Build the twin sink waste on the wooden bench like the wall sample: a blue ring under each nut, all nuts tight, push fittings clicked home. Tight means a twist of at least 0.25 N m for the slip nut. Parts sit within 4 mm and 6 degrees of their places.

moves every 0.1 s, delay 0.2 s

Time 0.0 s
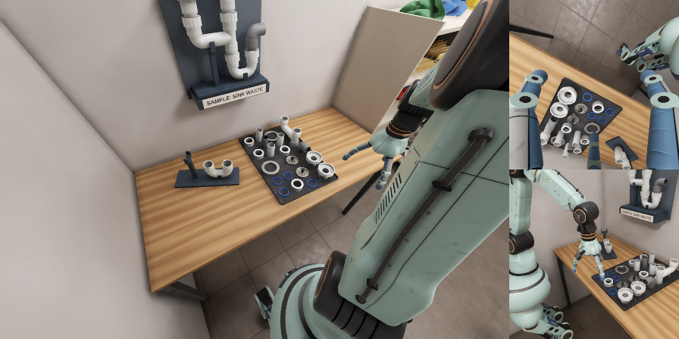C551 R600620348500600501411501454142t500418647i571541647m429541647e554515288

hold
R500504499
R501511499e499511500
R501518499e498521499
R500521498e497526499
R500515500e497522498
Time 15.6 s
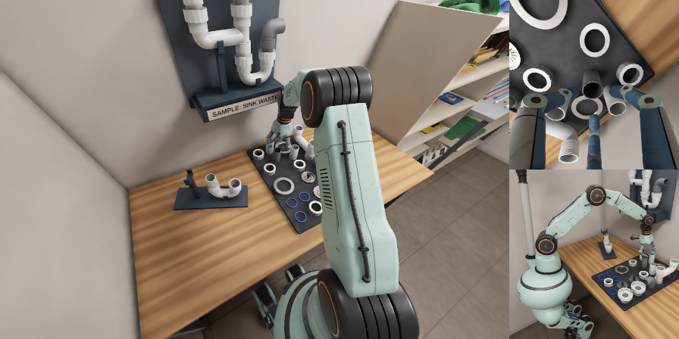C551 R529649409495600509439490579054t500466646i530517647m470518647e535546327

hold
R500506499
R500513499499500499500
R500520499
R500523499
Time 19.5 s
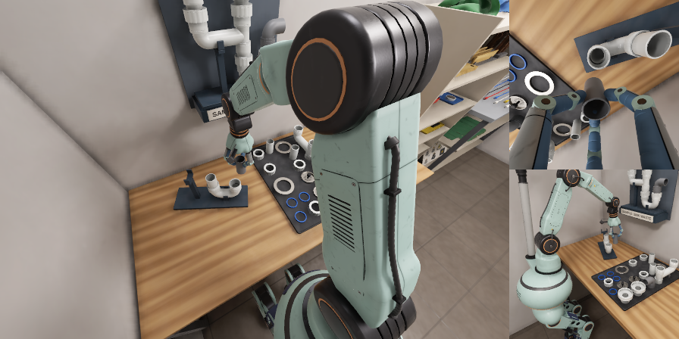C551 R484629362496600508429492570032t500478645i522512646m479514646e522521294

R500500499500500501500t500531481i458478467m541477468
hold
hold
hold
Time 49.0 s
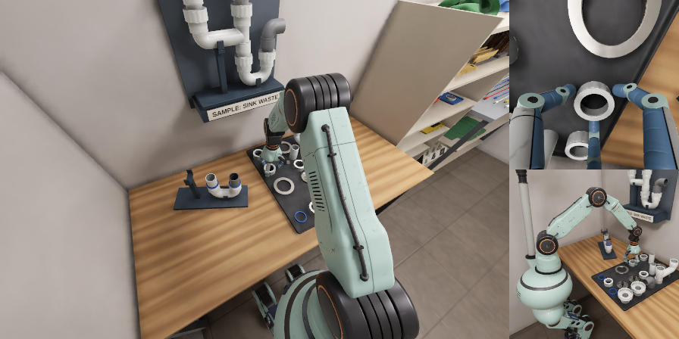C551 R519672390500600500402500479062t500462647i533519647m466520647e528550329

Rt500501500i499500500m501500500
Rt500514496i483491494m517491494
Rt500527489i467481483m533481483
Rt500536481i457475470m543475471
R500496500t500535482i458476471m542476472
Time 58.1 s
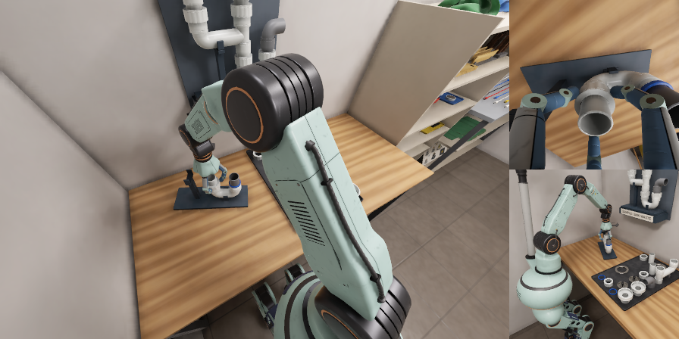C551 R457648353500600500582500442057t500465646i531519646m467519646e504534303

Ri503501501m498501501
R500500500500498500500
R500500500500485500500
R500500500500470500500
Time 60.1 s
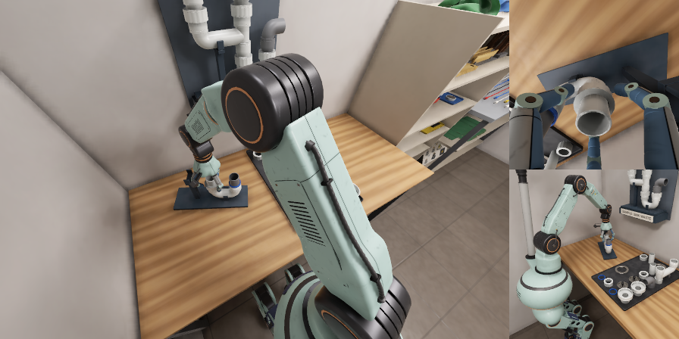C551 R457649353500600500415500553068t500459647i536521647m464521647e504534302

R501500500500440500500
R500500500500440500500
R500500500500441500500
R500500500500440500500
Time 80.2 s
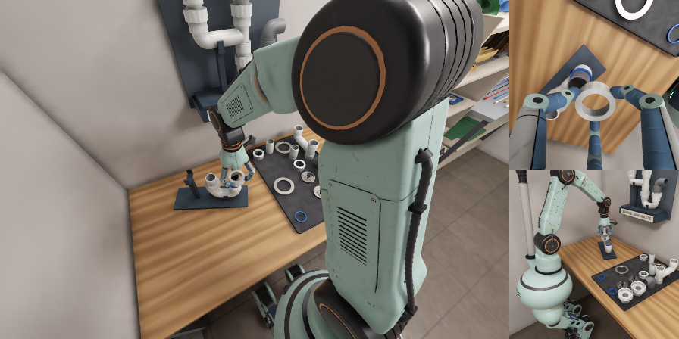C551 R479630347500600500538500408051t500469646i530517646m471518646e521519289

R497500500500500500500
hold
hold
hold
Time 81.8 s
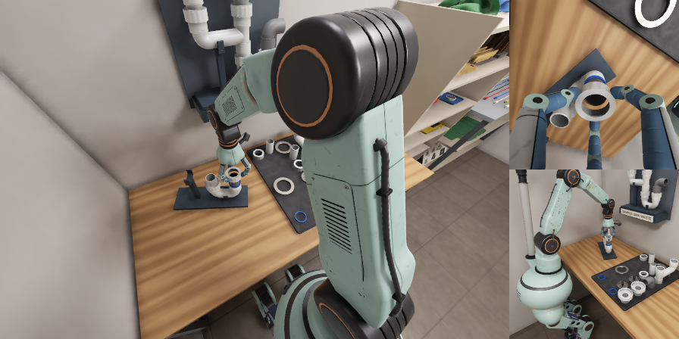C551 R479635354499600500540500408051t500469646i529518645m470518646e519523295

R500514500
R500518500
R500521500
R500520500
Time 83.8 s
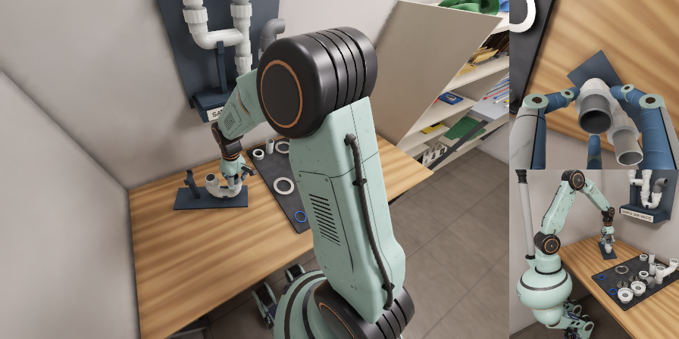C551 R480648354500600500403500475051t500468646i530517645m471518646e515527301

R499503501500560500500
R499503501500560500500
R499503501500561500500
R499503501500561500500
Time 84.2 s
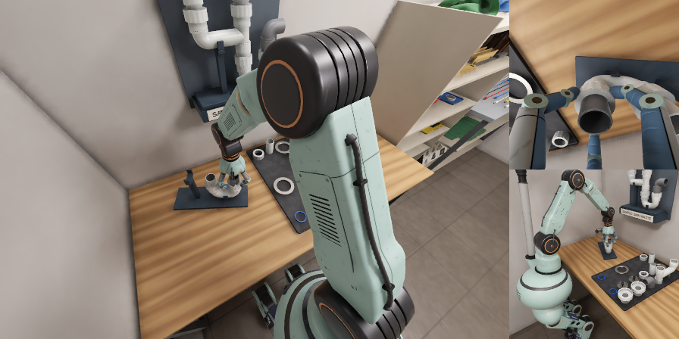C551 R480648353500600500420499560051t500468646i530517645m471518646e515527301

R499503501500560500500
R499502501500560500500
R499502501500561500500
R500502501500561500500
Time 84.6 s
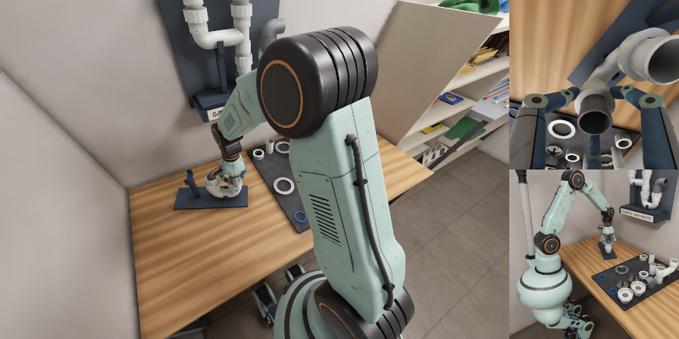C551 R479648353499600500497500600051t500468646i529517645m470518646e515527301

R500502501500560500500i460477475m541474472
R500502501499560499500
R500502501499561499500
R500502501500560500500
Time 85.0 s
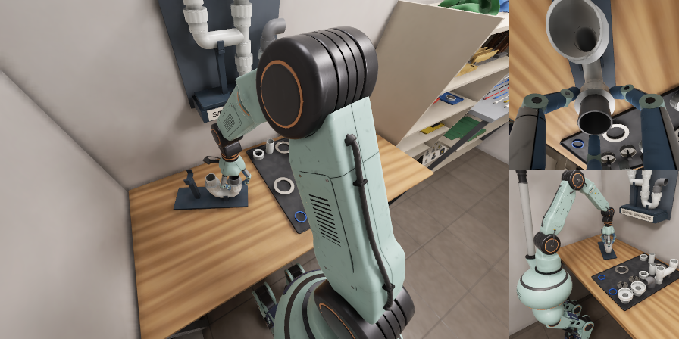C551 R479648353500600500577500564051t500468646i529517645m470518646e515527301

R500502501500560500500
R500502501500560499500
R500502501500559499500
R500502501500551500500
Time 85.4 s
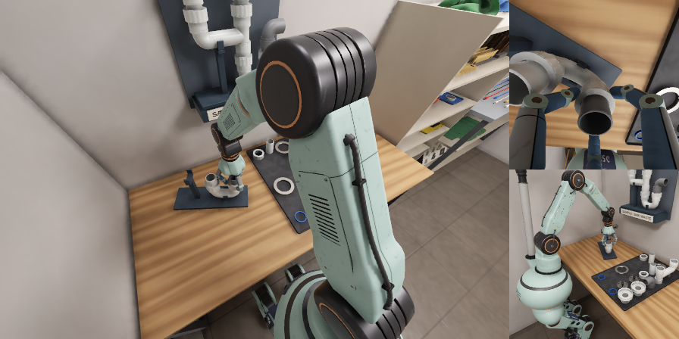C551 R479648353500600500598500481051t500468646i529517645m470518646e515527301

R501502501500538500500
R500502500499522500500
hold
hold
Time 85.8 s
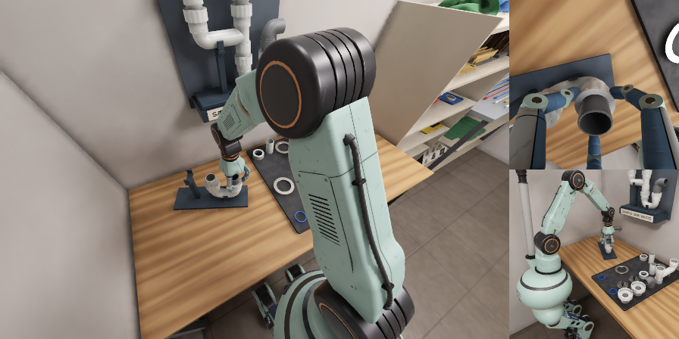C551 R479648354499600500572501431051t500468646i529517645m470518646e515527301

hold
Rt500518494i477487491m523485490
Rt500501500i499500500m501500500
Rt500498500i501501500m498501500
R500502500t500496500i503502500m497502500
Rt500493500i504502500m496502500
Rt500493501i505503501m495502501
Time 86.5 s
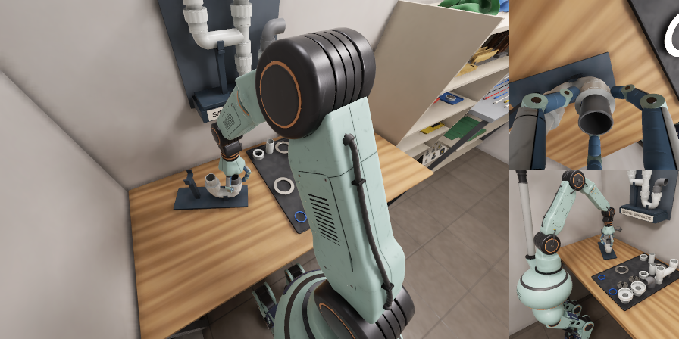C551 R479648354499600500571500430056t500466646i531519646m468519646e515527301

Ri503501501m497501501
Rm499500500
R500499500500492500500
R500500500500478500500
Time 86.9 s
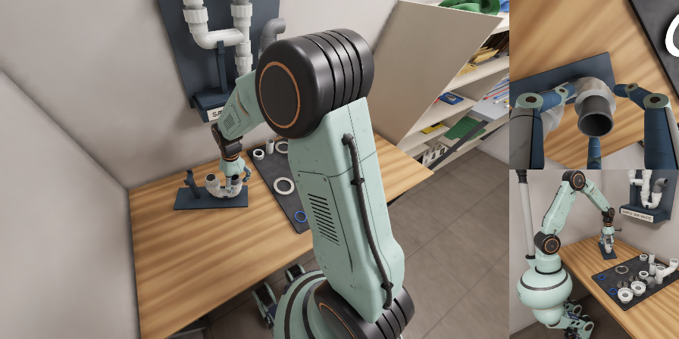C551 R479649354499600500571500430067t500459647i536521646m464521647e515528301

R500500500500463500500
R500500500500451500500
R500500500500443501500
R500500500500440501500
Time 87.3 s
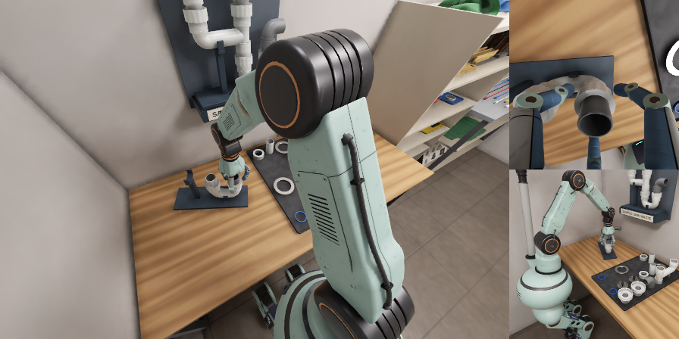C551 R479649354500600500593500464067t500458647i536521646m465521646e515528301

R500500500500441500500
R500500500500440500500
R500500500500440501500
R500500499500441501500
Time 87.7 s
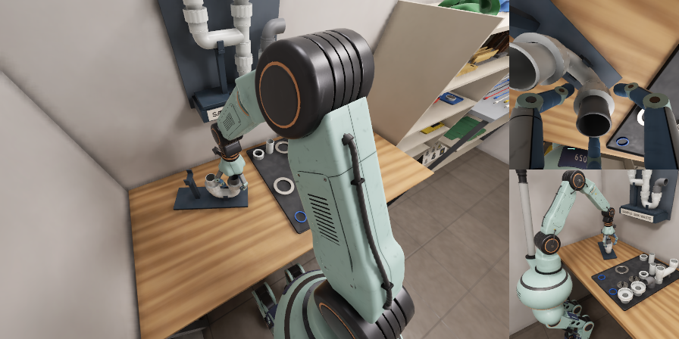C551 R479649354500600500587500550067t500458647i536521646m465521646e514528301

R500500499500441500500
R500500500500441500500
R500500500500440500500
R501500500500441500500
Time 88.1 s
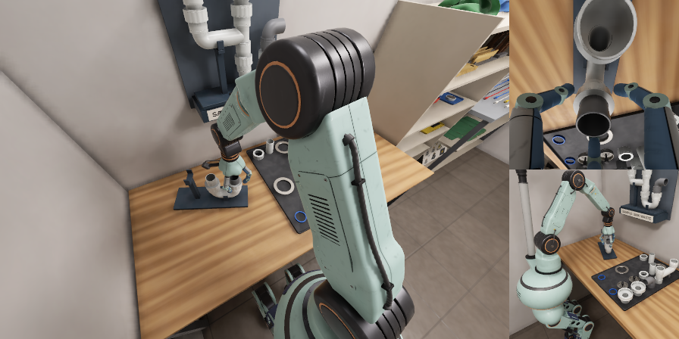C551 R479649353500600500516500599067t500458647i536521646m465521646e515527301

R501500499499441500500
R500500500499440501500
R500500500500440501500
R501500500500440500500
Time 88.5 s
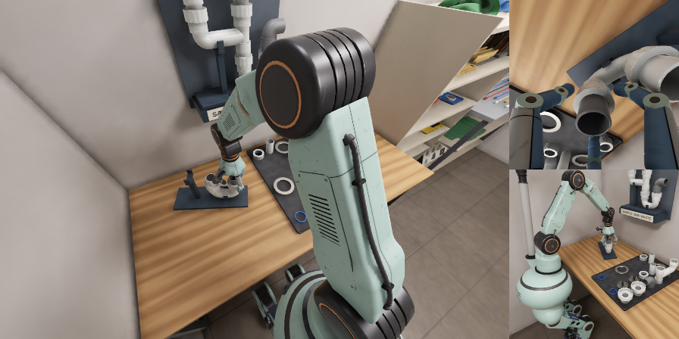C551 R479649353500600500433500574067t500458647i536521646m465521646e515527301

R501500500500440500500
R500501500500441500500
R500500500500441500500
R500500500500441501500
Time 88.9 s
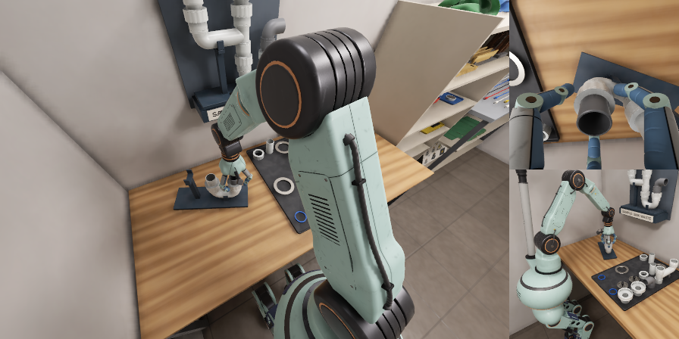C551 R480649353500600500400500493067t500458647i536521646m465521646e515527301

R500500501500440501500
R500500501500440500500
R500500501500441500500
R500500500500440500500
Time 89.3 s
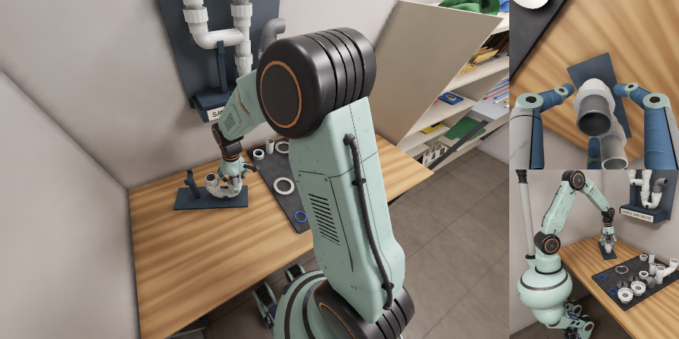C551 R480649353499600500443500418067t500458647i536521646m465521646e515527301

R500500500500446501500
R500500500500456501500
R500500501500470500500
R500500500500486500500
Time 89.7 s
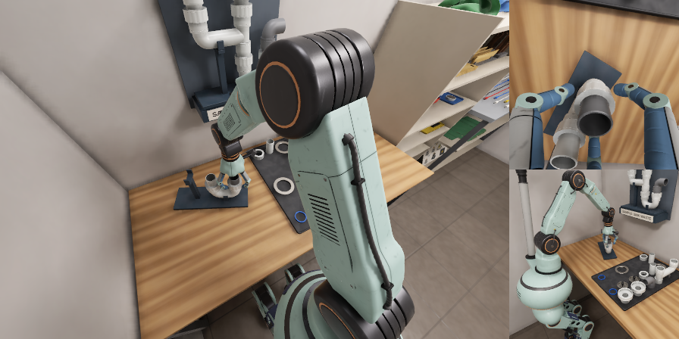C551 R480649354499600500522500402067t500458647i536521646m465521646e515527301

hold
hold
hold
R500500500500501500500t500505500i496498500m504498500
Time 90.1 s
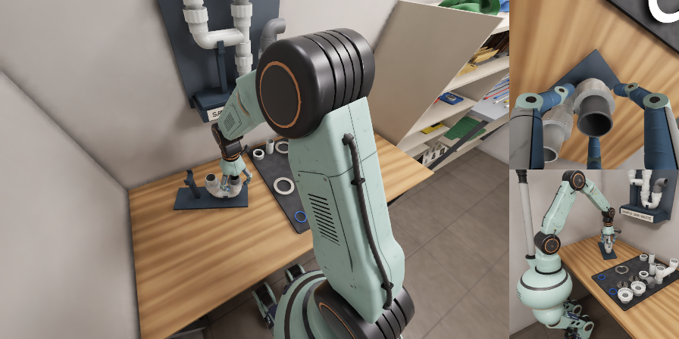C551 R480649354500600500540500409067t500458647i536521646m465521646e515527301

hold
Rt500505500i496498500m504497500
R500500500500502500500t500506500i496498500m504497500
R500500500500514500500t500506500i496498500m499500500
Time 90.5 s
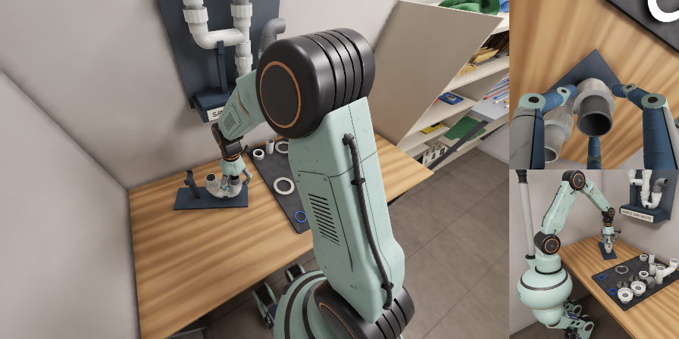C551 R480649353500600500540500408059t500463647i533519646m468519646e515527301

R500500500500529500500t500501500i496498500m499500500
R500500500500544499500t500507498i492495498m509494498
R500500500500555499500t500521492i475485489m527484489
R500500500500559500500t500534484i461479476m540477477
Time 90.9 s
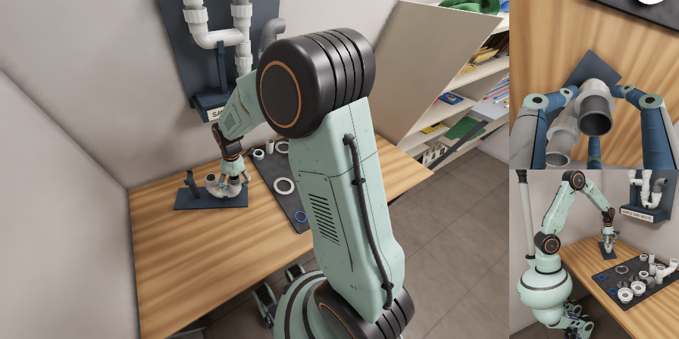C551 R480649353500600500500500400055t500466647i531517647m468519647e515527301

R500500499500560500500t500536481i457477471m542475472
R500500499500559499500
R499500499500560499500i457478472
R499500499500559499500
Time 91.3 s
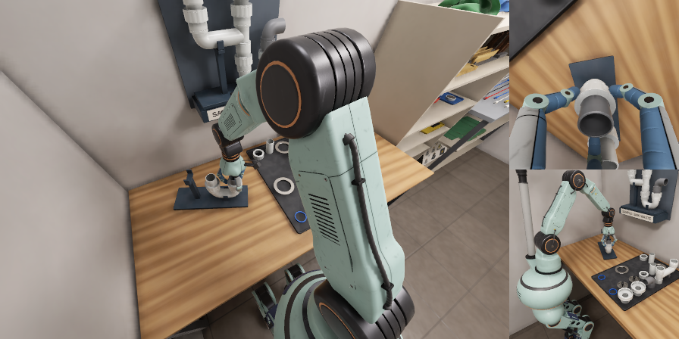C551 R480649353500600500422500437051t500468646i530515646m471518646e515527301

R499499499500559500500t500534482i456479471m540475473
R499499500500560500500
R498500500500560499500
R498500500500559499500
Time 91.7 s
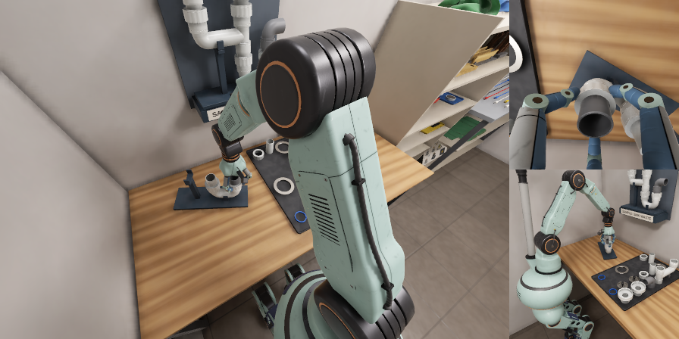C551 R480649353499600500402499521051t500468646i530516646m471518646e515527301

R498499501500559500500
R498499501500560500500
R498500502500559500500
R499500502500560500500
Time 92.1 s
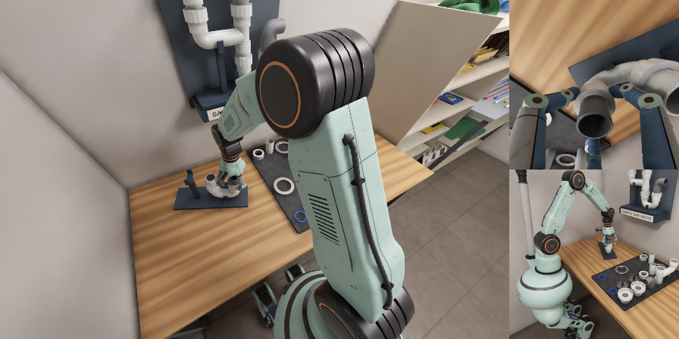C551 R479649353500600500455500589051t500468646i530516646m470517646e515527301

R499499502500560500500i457480472
R499499502500559499500
R500500502500559500500
R500500502500560500500
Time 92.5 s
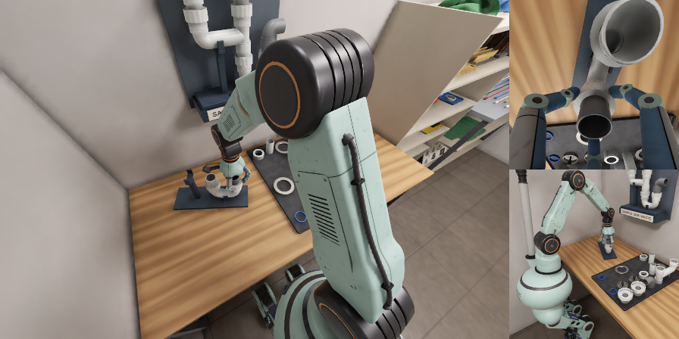C551 R479649353500600500541500591051t500468646i529516646m470517646e514528301

R500499502500560500500
R501499502500560500500
R501500502500560500500
R501500501500560500500
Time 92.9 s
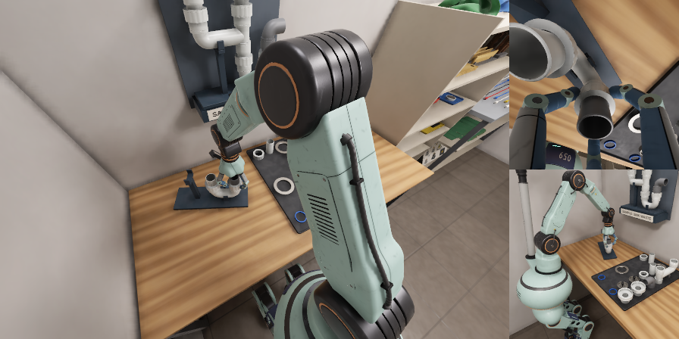C551 R479649353500600500597500524051t500468646i529516646m469517646e515528301

R501499501500558500500
R501499501500549500500
R501499500500538499500t500534483m542477473
R501499500500521500500
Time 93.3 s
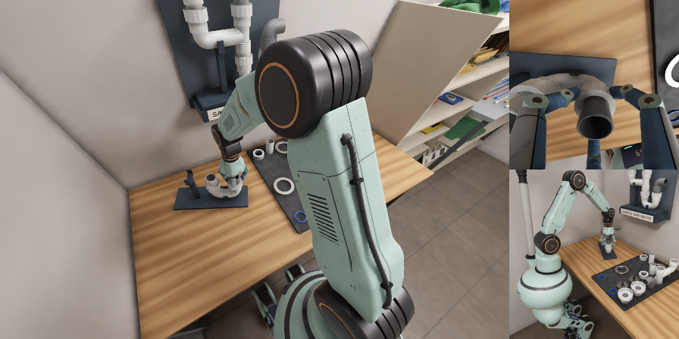C551 R479650354499600500583500444051t500468646i529517646m469517646e515528301

R501499500500507500500
hold
hold
Rt500526489i466483482m534481482
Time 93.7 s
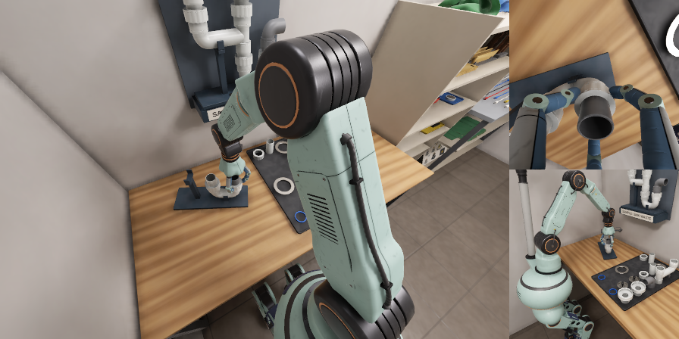C551 R479649354500600500571500430053t500467646i530517646m469518646e514528301

Rt500509497i487494496m513493496
Rt500499500i501500500m499500500
Rt500497500i502502500m498501500
Rt500496500i504502500m497502500
Rt500493500i505504500m496503500
Rt500493500m496503500
Rt500496500m498501500
R500500500500498500500
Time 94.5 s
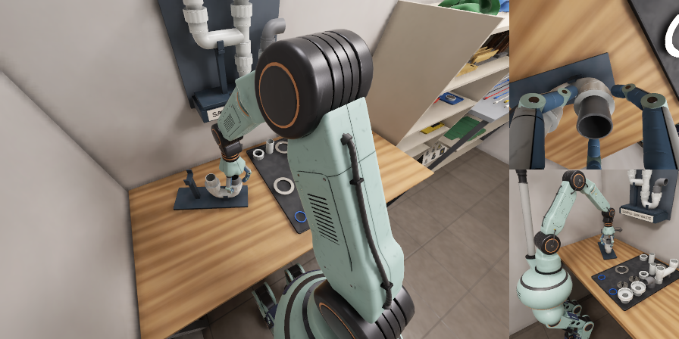C551 R480649354500600500571500430063t500461646i534520646m465520646e515528301

R500500500500486500500m501500500
R500500500500472500500i500500501
R499500500500458501500
R499501500500448501500
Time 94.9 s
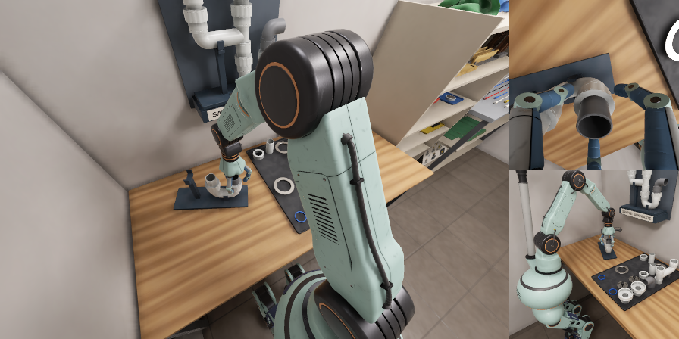C551 R480649354500600500581500441067t500459646i536521646m464521646e515528301

R500500500500443500500
R500500500500442500500
R500500500500441501500
R500500499500442501500
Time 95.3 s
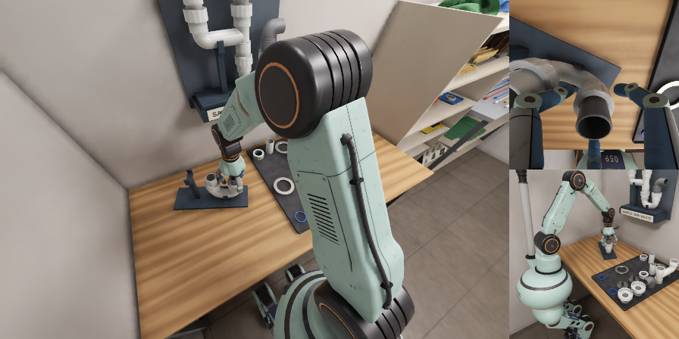C551 R479649354500600500599500515067t500459646i536521647m464521646e514528301

R500500499500442500500
R500500500500444500500
R500500500500452500500
R500500500500464500500
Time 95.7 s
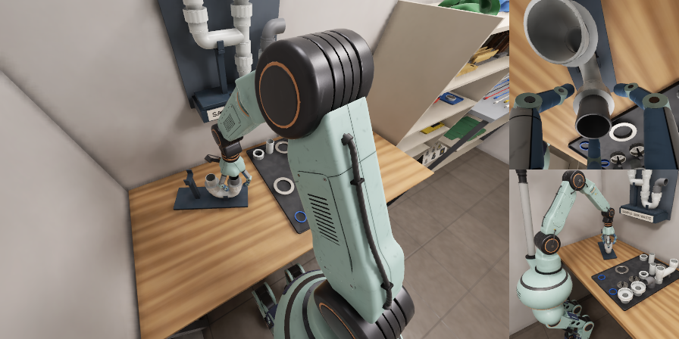C551 R479649353500600500552500585067t500459646i536521647m464521646e514528301

R500500500500480500500
hold
R500500500500499500500
hold
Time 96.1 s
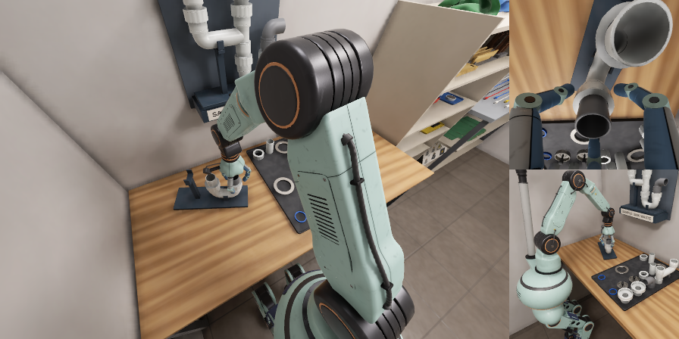C551 R479649353500600500510500600067t500459646i536521647m464521646e514528301

Rt500504501i495497500m504497501
hold
Rt500504500m504497500
Rt500505500i495497500m505497500
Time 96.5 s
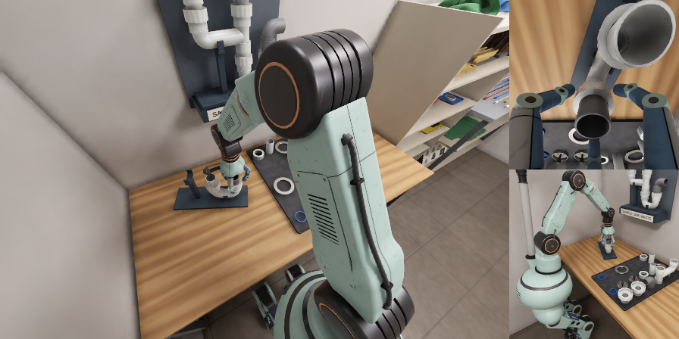C551 R479649353500600500510500600061t500461647i533519647m466519647e514528301

Rt500505500i495497500m505497500
Rt500501500i499499500m502499500
Rt500508497i489494496m511494496
Rt500517494i479488491m521488491
R500500500500502500500t500523491i471483485m528484486
R500500500500513500500t500522492i472484486
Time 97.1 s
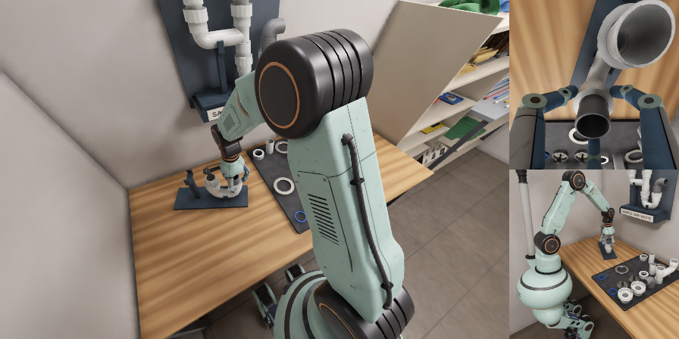C551 R479649353500600500510500600053t500465646i529517647m470517646e514528301

R500500500500527500500
R500499500500540500500i473484487m526485488
R499499500500550500500
R499500501500555500500
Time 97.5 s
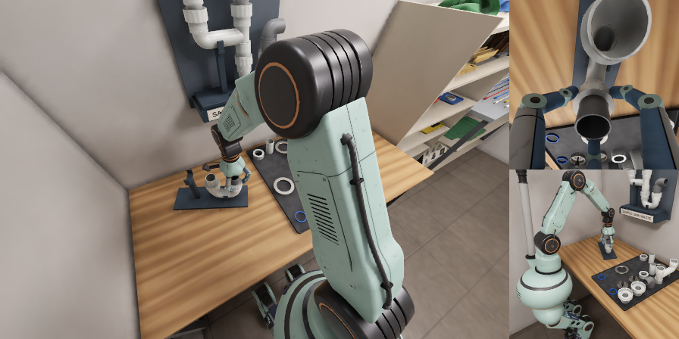C551 R479650353500600500545500589052t500466646i529517646m471517646e514528301

R500500501500556500500
R500499501500557500500
R499500501500554499500
R499500501500546499500
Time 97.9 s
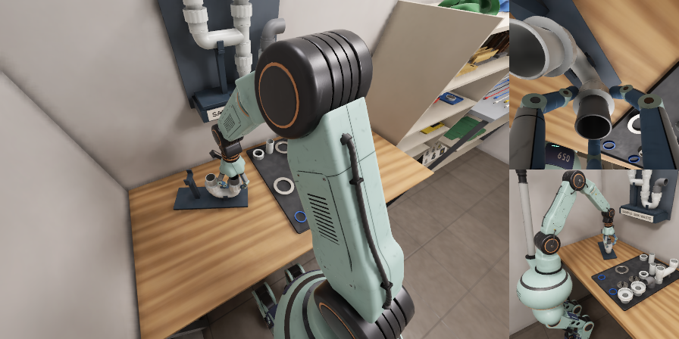C551 R479650353499600500596501527052t500466646i529517646m471518646e515528301

R500499502500535500500i471487487m524481488
R500499501500520500500i468491487m521476488
Ri468496488m519472488
Ri467498488m517469488
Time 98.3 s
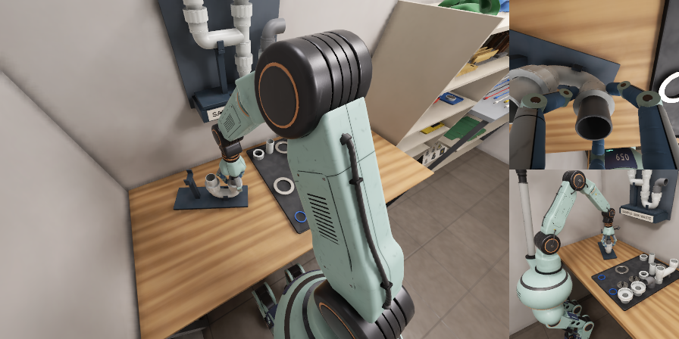C551 R479650353500600500597500477052t500466646i532509646m476525646e514528301

R500499501500502500500i466499487m516468487
Rt500516495i474496491m516476491
Rt500506499i492499498m506493498
Rt500499500i502500500m500501500
